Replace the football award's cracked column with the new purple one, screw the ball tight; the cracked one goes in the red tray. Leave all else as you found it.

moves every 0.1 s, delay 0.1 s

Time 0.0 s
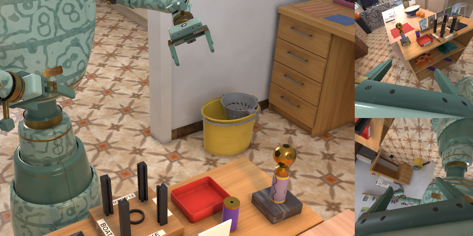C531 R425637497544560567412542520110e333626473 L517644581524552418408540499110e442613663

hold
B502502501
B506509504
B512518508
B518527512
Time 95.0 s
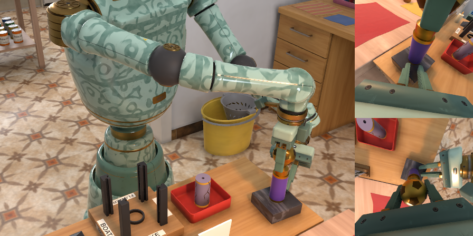C531 R570668475500600501558499581054e498604479 L573695481463559428411500546020e556654583

R500501500499552501500
R500501500499552501500e501507502
R500501500499553501500
R501501500500553500500
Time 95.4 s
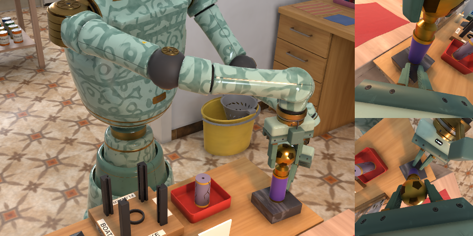C531 R570668475501600500598499518054e498605478 L573695481463559428411500546020e556654583

R501501501500552500500
R501501501500552500500
R501501501500552500500
R501500501500546500500
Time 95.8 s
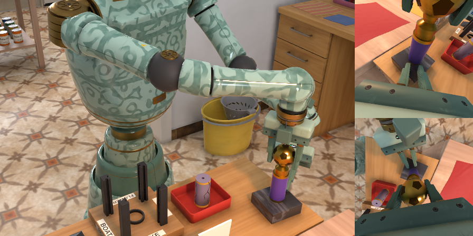C531 R570668475500600500583500444054e498607479 L573695481463559428411500546020e556654583

R502500500500533500500
R502500500500524500500
R502500500500521499500
R502500500500521499500
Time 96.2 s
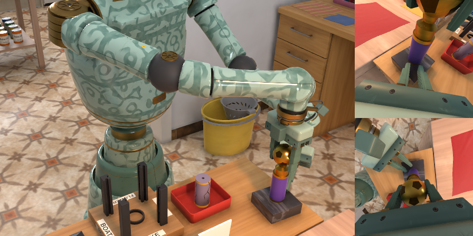C531 R570668475500600500550500413054e498608479 L573695481463559428411500546020e556654583

R502500500500521500500
R501500500500521500500
R501500500500521500500
R502500499500517500500
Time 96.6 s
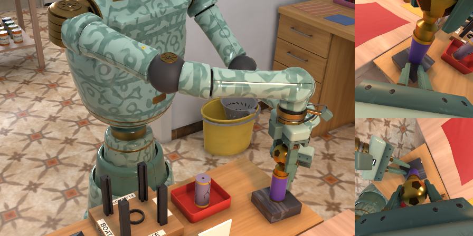C531 R570668475500600500524500403054e498609479 L573695481463559428411500546020e556654583

R502500498
hold
hold
hold
hold
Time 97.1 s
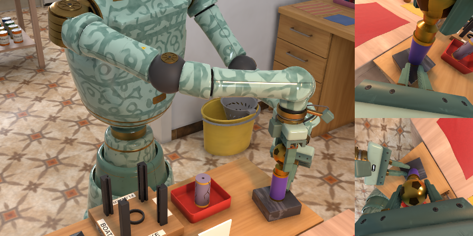C531 R570668476500600500514500401054e498609480 L573695482463559428411500546020e556654583

R501500498500502500521
R501498499500501500500 L499508502
R501490500 L501497505
R501479500 L503484509
R500466501 L506465513
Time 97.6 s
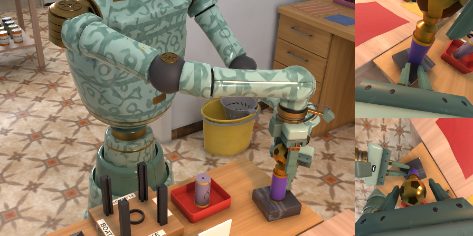C531 R570667475500600500514500401075e498608479 L573695482463560429411500546020e557654584

R499458501 L508455519501500500540
R499457500 L510452521500500500540
R500460500 L510454520500500500540
R500468500500500500500 L508464516
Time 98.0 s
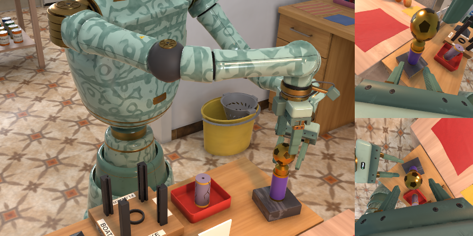C531 R570651476500600500513500401075e498599477 L576678489464561430411500545061e563653592

R499478501 L505475511
R499489500 L503486505
L501495502
hold
